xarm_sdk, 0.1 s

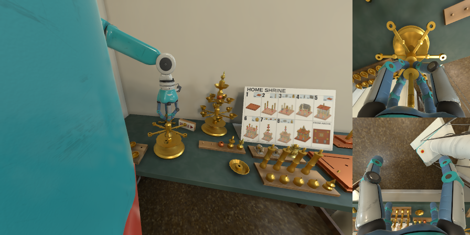R 276 -151 251, 0 0 -100, -8 100 0, 126, tips 0 -73 123, 72 0 123, 0 72 123, -72 0 123. L 318 492 179, 0 0 -100, 95 -30 0, 14, tips 0 13 123, 14 0 123, 0 -14 123, -14 0 124. Base. Head 60 28. Camera 121 79 421, 44 76 -47, 87 -50 0
right.set_servo_cartesian([275.6, -151.0, 251.2, -179.9, 0.2, -175.1])
right.set_gripper_position(850)
right.move_thumb(0.0, -72.6, 123.2)
right.move_index(72.4, 0.0, 123.3)
right.move_middle(0.0, 72.4, 123.3)
right.move_ring(-72.4, 0.0, 123.3)
left.set_servo_cartesian([317.8, 491.5, 179.1, -179.8, 0.2, 72.7])
left.set_gripper_position(96)
left.move_thumb(0.0, 13.5, 123.0)
left.move_index(14.0, 0.0, 122.9)
left.move_middle(0.0, -14.1, 123.1)
left.move_ring(-13.6, 0.0, 123.6)
base.move(0.0, 0.0, 0.0)
head.move(60.1, 28.2)

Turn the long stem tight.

right.set_servo_cartesian([275.9, -150.7, 251.2, -179.9, 0.1, -175.2])
left.set_servo_cartesian([317.5, 492.0, 177.9, -179.8, 0.2, 78.7])
left.set_gripper_position(114)
left.move_thumb(0.0, 15.5, 123.0)
left.move_index(16.0, 0.0, 122.9)
left.move_middle(0.0, -16.1, 123.1)
left.move_ring(-15.6, 0.0, 123.6)
base.move(0.2, 0.0, 0.0)
